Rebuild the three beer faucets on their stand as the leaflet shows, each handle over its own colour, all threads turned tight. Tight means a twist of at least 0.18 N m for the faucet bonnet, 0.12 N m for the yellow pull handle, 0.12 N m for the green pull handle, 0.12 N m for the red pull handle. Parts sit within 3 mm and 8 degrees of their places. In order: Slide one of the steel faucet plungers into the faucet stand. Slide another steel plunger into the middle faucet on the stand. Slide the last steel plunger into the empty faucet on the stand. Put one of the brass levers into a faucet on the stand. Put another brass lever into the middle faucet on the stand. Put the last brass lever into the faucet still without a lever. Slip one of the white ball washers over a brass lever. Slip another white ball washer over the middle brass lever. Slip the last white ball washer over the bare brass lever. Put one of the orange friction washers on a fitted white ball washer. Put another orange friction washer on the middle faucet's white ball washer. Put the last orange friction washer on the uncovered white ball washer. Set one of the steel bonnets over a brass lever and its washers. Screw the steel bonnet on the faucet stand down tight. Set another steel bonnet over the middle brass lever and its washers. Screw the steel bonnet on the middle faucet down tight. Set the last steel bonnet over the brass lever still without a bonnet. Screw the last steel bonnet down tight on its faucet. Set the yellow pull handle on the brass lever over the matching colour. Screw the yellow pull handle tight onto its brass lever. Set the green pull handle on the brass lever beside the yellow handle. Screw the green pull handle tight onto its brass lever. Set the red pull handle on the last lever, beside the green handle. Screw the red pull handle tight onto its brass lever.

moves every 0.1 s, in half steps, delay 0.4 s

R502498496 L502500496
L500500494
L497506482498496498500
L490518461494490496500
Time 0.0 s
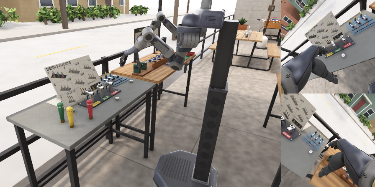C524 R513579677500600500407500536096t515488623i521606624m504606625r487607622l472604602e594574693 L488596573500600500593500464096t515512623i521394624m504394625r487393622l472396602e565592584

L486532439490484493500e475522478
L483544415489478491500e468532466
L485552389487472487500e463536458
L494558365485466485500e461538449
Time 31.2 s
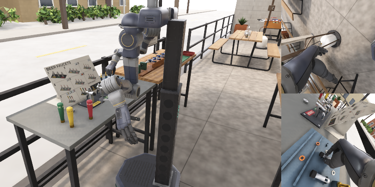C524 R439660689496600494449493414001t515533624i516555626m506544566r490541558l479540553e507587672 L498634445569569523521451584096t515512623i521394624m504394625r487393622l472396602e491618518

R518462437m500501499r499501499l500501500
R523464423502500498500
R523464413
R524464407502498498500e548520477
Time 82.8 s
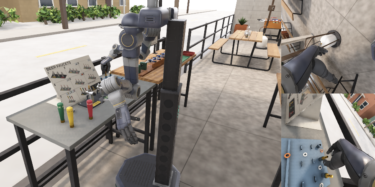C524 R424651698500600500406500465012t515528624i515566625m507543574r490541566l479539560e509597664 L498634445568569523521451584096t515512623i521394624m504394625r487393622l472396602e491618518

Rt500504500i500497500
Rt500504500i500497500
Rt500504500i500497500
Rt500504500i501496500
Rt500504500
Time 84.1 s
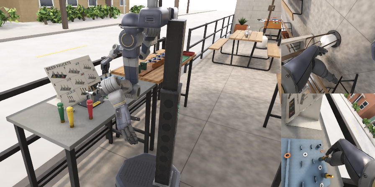C524 R424651698500600500406500465000t515538625i516557625m507543574r490541566l479539560e509597664 L498634445568569523521451584096t515512623i521394624m504394625r487393622l472396602e491618518

Ri501492497m500500497r500500497
R502496498t500508498m500500497r500500497l500500498
R502488498m500500497r500500497l500500498e503494508
R502478500m500500497l500500498
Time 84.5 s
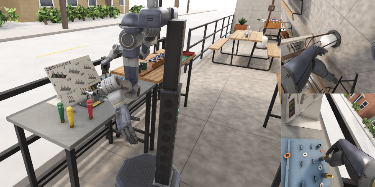C524 R424651698500600500406500465000t515540624i516557625m507543570r490540562l479539556e509597664 L498634445568569523521451584096t515512623i521394624m504394625r487393622l472396602e491618518

R502468500t501509497m500500497r500501498l500501498
R502460494i501492497
R504458472m500501498r499501498l500501499
R503460444
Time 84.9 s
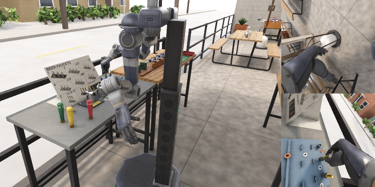C524 R424649698500600500406500465000t515540624i516557625m507544566r490540559l479540553e510596665 L498634445568569523521451584096t515512623i521394624m504394625r487393622l472396602e491618518

R505466418t501509497i501491497r499501499l500501499
R508468404r500502499
R508470396e524530465
R509474394
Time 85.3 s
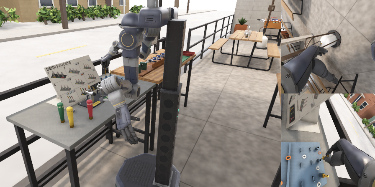C524 R425641694499600500406500465000t515540624i516557625m507544563r490541557l479541552e513598664 L498634445569569523521451584096t515512623i521394624m504394625r487393622l472396602e491618518

R507476394
R506476396
R507478394
R509480394
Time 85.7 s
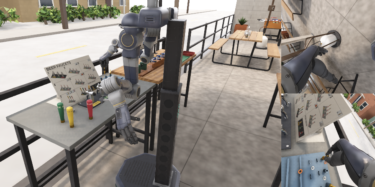C524 R426634673499600500406500465000t515540624i516557625m507545563r490543556l478542551e518605655 L498634445569569523521451584096t515512623i521394624m504394625r487393622l472396602e491618518

R509480394e502516468
R509482394e500512472
R508484396
R508484398
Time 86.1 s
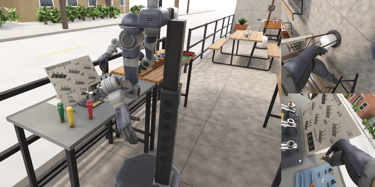C524 R427629649499600500406499465000t515540624i516557625m507545563r490543556l478542551e520611645 L498634445569569523521451584096t515512623i521394624m504394625r487393622l472396602e491618518

R506488406
R505492420
R506494438
R507496454
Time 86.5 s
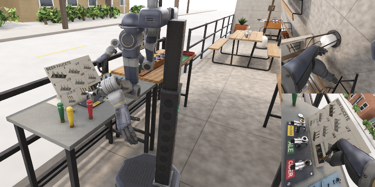C524 R429626626499600500406500465000t515540624i516557625m507545563r490543556l478542551e519613639 L498634445568569523521451584096t515512623i521394624m504394625r487393622l472396602e491618518

R506500468
R503504480
R503502488
hold
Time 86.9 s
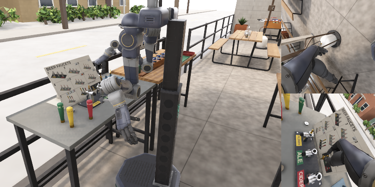C524 R430624610500600500406500465000t515540624i516557625m507545563r490543556l478542551e517614636 L497634445569569523521451584096t515512623i521394624m504394625r487393622l472396602e491618518

hold
hold
hold
hold
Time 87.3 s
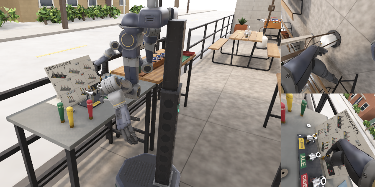C524 R430625606500600500406500465000t515540624i516557625m507545563r490543556l478542551e517615634 L497634445569569523521451584096t515512623i521394624m504394625r487393622l472396602e491618518

hold
R502500502
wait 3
R500498492498500500500
R499498484496500500500
R495502482494500502500
R495504482494500502500
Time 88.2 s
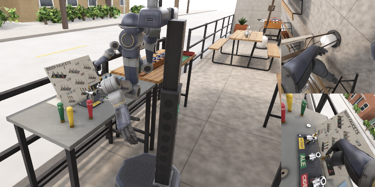C524 R430625606500600500406500465000t515540624i516557625m507545563r490543556l478542551e517615634 L497634445569569523521451584096t515512623i521394624m504394625r487393622l472396602e491618518

R499510486
R500516492
R502516498e508502495
R502514500
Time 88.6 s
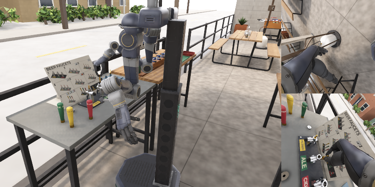C524 R429625602499600497406498465000t515540624i516557625m507545563r490543556l478542551e516615634 L497634445569569523521451584096t515512623i521394624m504394625r487393622l472396602e491618518

R502512502
R504510500
R502508500
R502506500
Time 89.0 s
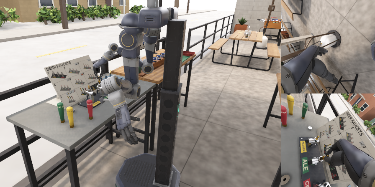C524 R429628601499600496406498465000t515540624i516557625m507545563r490543556l478542551e518615632 L498634445569569523521451584096t515512623i521394624m504394625r487393622l472396602e491618518

hold
hold
hold
R502504500
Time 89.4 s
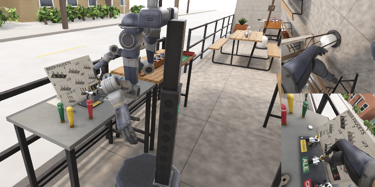C524 R428631601499600496407498465000t515540624i516557625m507545563r490543556l478542551e519616630 L498634445569569523521451584096t515512623i521394624m504394625r487393622l472396602e491618518

R502508500
R504510500
R504508500
R502504500
hold
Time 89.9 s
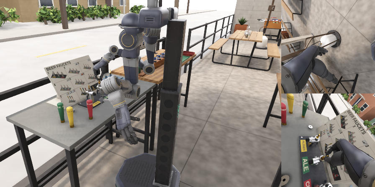C524 R428632601499600496406498465000t515540624i516557625m507545563r490543556l478542551e520616629 L497634445569569523521451584096t515512623i521394624m504394625r487393622l472396602e491618518

hold
R502502500
R502506500
R504506500
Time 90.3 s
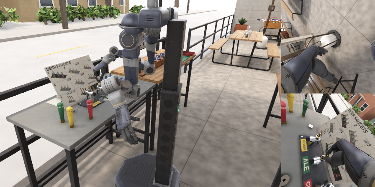C524 R429634601499600496406498465000t515540624i516557625m507545563r490543556l478542551e521616628 L498634445569569523521451584096t515512623i521394624m504394625r487393622l472396602e491618518

R504504500
R502502500
hold
hold
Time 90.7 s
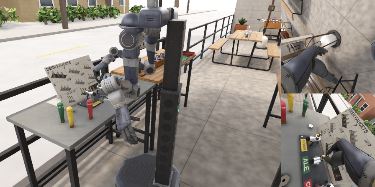C524 R428634601499600496407498465000t515540624i516557625m507545563r490543556l478542551e521617627 L497634445569569523521451584096t515512623i521394624m504394625r487393622l472396602e491618518

Rt501507498i501493498
Rt500502499i500498499
Rt500499500i500501500
Rt500498500i500502500
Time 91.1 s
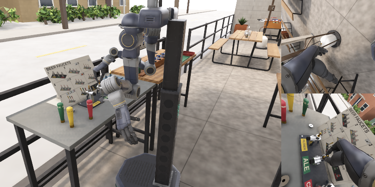C524 R428635601499600496406498465000t515540624i516557625m507545563r490543556l478542551e521617626 L497634445569569523521451584096t515512623i521394624m504394625r487393622l472396602e491618518

Rt500497500i500503500
Rt500497500i499503500
Rt500495500m500500502r500499502l500499501
Ri499500500m500498504r500497503l501498503
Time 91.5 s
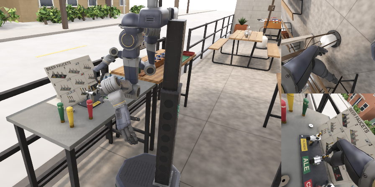C524 R428635601499600496406498465000t515539624i516558625m507545563r490543556l478542551e521617626 L497634445569569523521451584096t515512623i521394624m504394625r487393622l472396602e491618518

Rt500497500m499499507r500498506l500498505
Ri500500501m499500504r500499504l500499503
Rm500500503
Rm500500502r500500502l500500503
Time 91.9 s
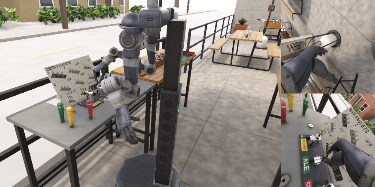C524 R428635601499600496406498465004t515534624i515562625m507544564r490542557l478541551e521617626 L498634445569569523521451584096t515512623i521394624m504394625r487393622l472396602e491618518

Ri500500499m500500502
R502496500t500497500i499503499m500500502r500500502
R504482502t500495500i499505499m500500502r500500502l501500502
R504466506i500504500m500500502r500500502
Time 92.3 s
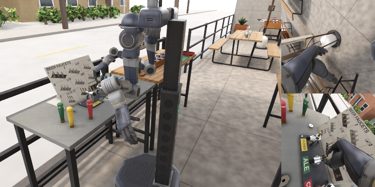C524 R428635601499600496406498465005t515532624i515562626m507543570r490541562l478540556e521617626 L498634445569569523521451584096t515512623i521394624m504394625r487393622l472396602e491618518

R502470524500502500500m500500502r500500502
R505482548
R508490571500502500500
R506496589500504500500
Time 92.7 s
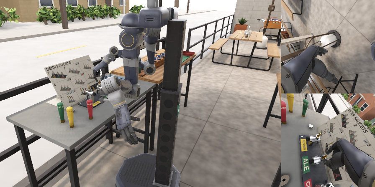C524 R429631601499600496407498465011t515528624i515565625m506543573r490540565l479539559e520616630 L498634445569569523521451584096t515512623i521394624m504394625r487393622l472396602e491618518

R508502597500504500500e511494523
R508504601502504498500
R508506603502506498500
R508508603
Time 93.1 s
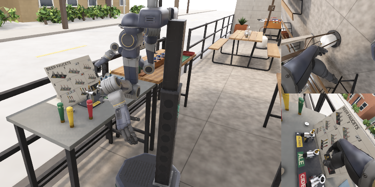C524 R429629616499600496406498467012t515528624i515566625m507543574r490540566l479539559e521615632 L498634445569569523521451584096t515512623i521394624m504394625r487393622l472396602e490618518

R508508603502504500500
R508510603502506500500
R508512601e505482540
R508512601502504500500e505478542
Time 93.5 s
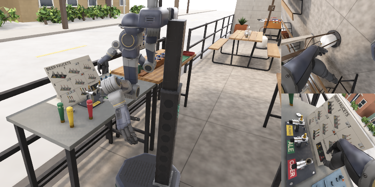C524 R430630639500600497405499470012t515528624i515566625m507543574r490540566l479539559e522613639 L497634445569569523521451584096t515512623i521394624m504394625r487393622l472396602e490618518

R508514603502506500500e501478540
R508516603502506500500e498478540
R508516601502504500500e493476542
R506516597502504500500e491474542
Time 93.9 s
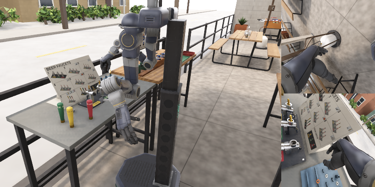C524 R432633662500600498404500473012t515528624i515566625m507543574r490540566l479539559e523609647 L498634445569569523521451584096t515512623i521394624m504394625r487393622l472396602e490617518

R506518597502504500500 Le498500500
R508518595502506500500
R507518585
R506516570502504502500
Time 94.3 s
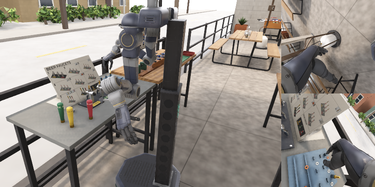C524 R433637684500600498403500477012t515528624i515566625m507543574r490540566l479539559e521604657 L498634445569569523521451584096t515512623i521394624m504394625r487393622l472396602e491618518

R505512552
R504510538502502500500
R502506528
R503506518
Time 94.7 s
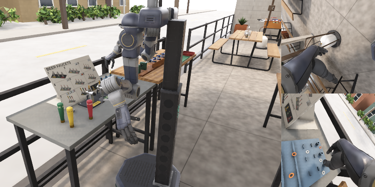C524 R434641704500600499402500480012t515528624i515566625m507543574r490540566l479539559e518598664 L498634445569569523521451584096t515512623i521394624m504394625r487393622l472396602e490618518

R503502510
hold
hold
hold
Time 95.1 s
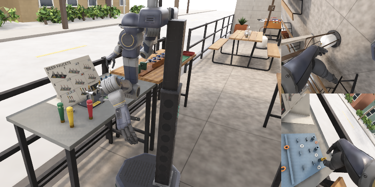C524 R434644711500600499402500481012t515528624i515566625m507543574r490540566l479539559e515595667 L498634445568569523521451584096t515512623i521394624m504394625r487393622l472396602e490618518

hold
hold
hold
R500498496
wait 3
R498510500
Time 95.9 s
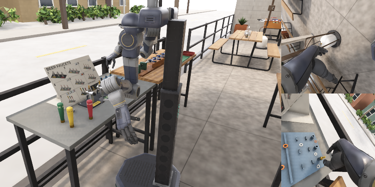C524 R434644711500600500402500481012t515528624i515566625m507543574r490540566l479539559e515595667 L498634445568569523521451584096t515512623i521394624m504394625r487393622l472396602e490618518

R494520502502502500500
R494522502
R498522500
R500516500
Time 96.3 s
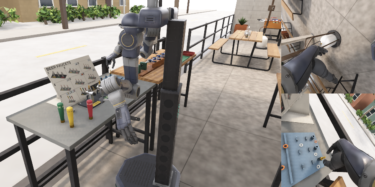C524 R434645711500600500402500481012t515528624i515566625m507543574r490540566l479539559e514595667 L498634445568569523521451584096t515512623i521394624m504394625r487393622l472396602e490618518

R502512498
R502506498
hold
hold
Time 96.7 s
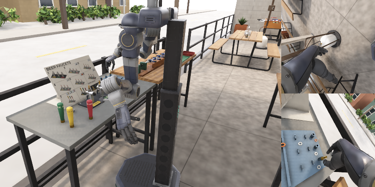C524 R433649712500600500402500482012t515528624i515566625m507543574r490540566l479539559e513595666 L498634445568569523521451584096t515512623i521394624m504394625r487393622l472396602e490618518

Rt501504500i500497500
Rt501505500i500496500
Rt500505500i500496500
Rt500504500i500496500
Rt500503500i500496500
Rt500504500i500495500
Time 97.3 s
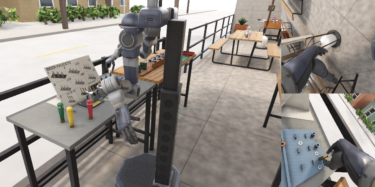C524 R433651712500600500402500482009t515529624i516565625m507543574r490540566l479539559e513595666 L498634445568569523521451584096t515512623i521394624m504394625r487393622l472396602e490618518

Rt500504500i501495500
Rt500504500i501495500
Rt500502500i501495500
Rt500503499i500496499
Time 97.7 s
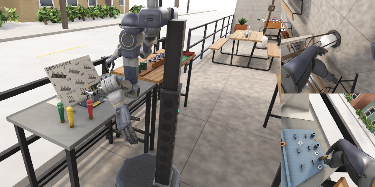C524 R433650712500600500402500482002t515534624i516559625m507543574r490540566l479539559e513595666 L498634445568569523521451584096t515512623i521394624m504394625r487393622l472396602e490618518

Rt501508497i501493497m500500498r500500498l500500498
Rt501512495i502490495m500500497r500500497
Rt501511496m500500497r500500497l501500497
Rt501511497i502489496m500500497r500500497
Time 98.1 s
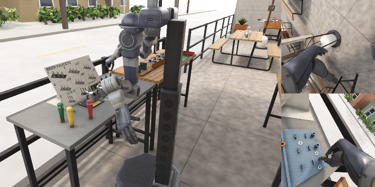C524 R433650712500600500402500482000t515536625i516556626m507543574r490540566l479539559e513595666 L498634445568569523521451584096t515512623i521394624m504394625r487393622l472396602e490617518

Rm500500497r500500497l501501498
Rt501509497i501491497m500500497r500500497l500500498
Rt501505498i500494498m500500497r500500497l500500498
R500496498t502504499i500495499m500500497r500501498l500500498
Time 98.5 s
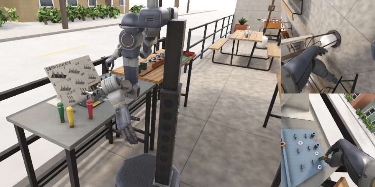C524 R433651712500600500402500482000t515538624i517555625m507543571r490540563l479539557e513595666 L498634445568569523521451584096t515512623i521394624m504394625r487393622l472396602e490618518

R500488498m500501498l500501499
R502480498m500501500
R502472498
R502464496
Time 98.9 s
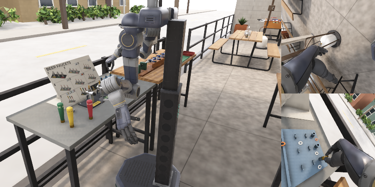C524 R433650712500600500402500482000t515538624i516556625m507544567r490540559l479540554e513595666 L498634445568569523521451584096t515512623i521394624m504394625r487393622l472396602e490618518

R505460480e518502501
R509460458e529512492
R510464433
R511466415t501506498i501494498
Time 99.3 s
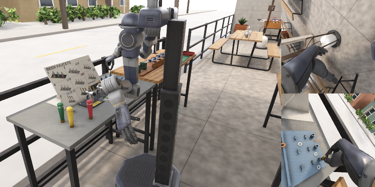C524 R433646712500600500402500482000t515537624i516556626m507544566r490541558l479541553e514595667 L498634445568569523521451584096t515512623i521394624m504394625r487393622l472396602e490618518

R514470405t501508497i501493497m500500499
R514472403t501509497i501492497m500500498r499501499l500501499
R514474403t501510497i501491496l500501498
R514476403t501510497i502489496m500500498r500501498
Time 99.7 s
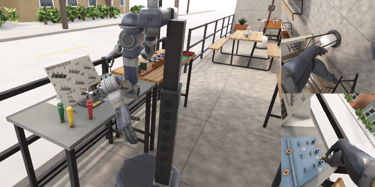C524 R434638701500600501402500482000t516537624i516556626m507545566r490541558l479541553e521600662 L498634445568569523521451584096t515512623i521394624m504394625r487393622l472396602e490618518

R514478401t502511497r500501498e515526453
R514480401
R514480403m500500499
R514482403
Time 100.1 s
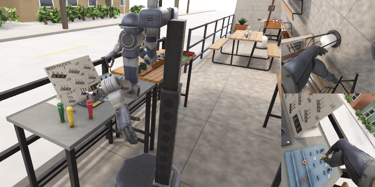C524 R437632679500600501402500482000t515538624i516555625m507545565r490542558l478542552e525608650 L498634445569569523521451584096t515512623i521394624m504394625r487393622l472396602e490618518

R516484403
R516484405
R513488417
R510492431
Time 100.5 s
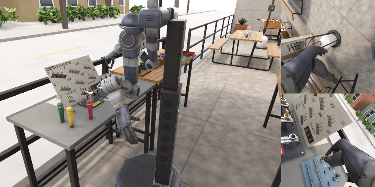C524 R440627658500600501402500482000t516538624i516555625m507545563r490543556l478542551e527614637 L498634445568569523521451584096t515512623i521394624m504394625r487393622l472396602e490618518

R509494446
R508498460
R506502472t501509497i501491497
R505504480t501505498i501494498
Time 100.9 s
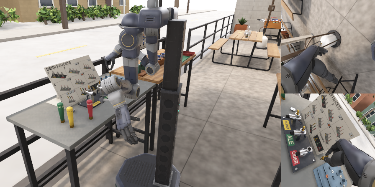C524 R443625638500600501402500482000t516538624i516555625m507545563r490543556l478542551e526617621 L498634445569569523521451584096t515512623i521394624m504394625r487393622l472396602e490618518

Rt501504499i501495499m500500501r500500501l501500501
R502500498m500500502r500499502l501499502
Rm500499503r500499502
hold
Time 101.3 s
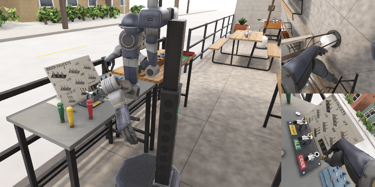C524 R444625630500600501402500482000t515538624i516556625m507545563r490543556l478542551e526618611 L498634445569569523521451584096t515512623i521394624m504394625r487393622l472396602e490618518

hold
hold
hold
R504500500
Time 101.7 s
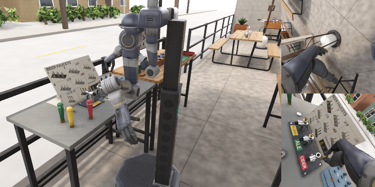C524 R444625629500600501402500482000t516537625i517556626m507544566r490542558l479541553e526618611 L498634445569569523521451584096t515512623i521394624m504394625r487393622l472396602e490618518

hold
R502500502
R502500502
hold
R502500498
R499498492498500502500
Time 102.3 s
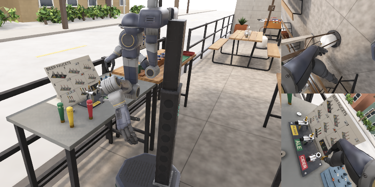C524 R444625629500600501402500482000t516537625i517556626m507544566r490542558l479541553e526618610 L498634445569569523521451584096t515512623i521394624m504394625r487393622l472396602e490618518

R493498486496500504500
R489498483496500504500
R489502483498500504500
R495510490
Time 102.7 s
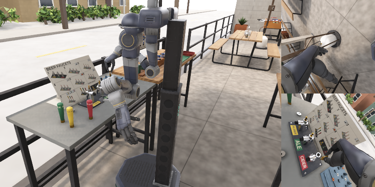C524 R444625629500600500402500482000t516537625i517556626m507544566r490542558l479541553e526618610 L498634445569569523521451584096t515512623i521394624m504394625r487393622l472396602e490618518

R498516494e495496460
R500516498e494496462
R502514500e496496468
R502512500
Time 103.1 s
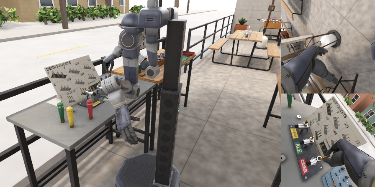C524 R442626625497600498402497482000t516537625i517556626m507544566r490542558l479541553e526617607 L498634445569569523521451584096t515512623i521394624m504394625r487393622l472396602e490618518

R502510500
R502508500
R502508500
hold
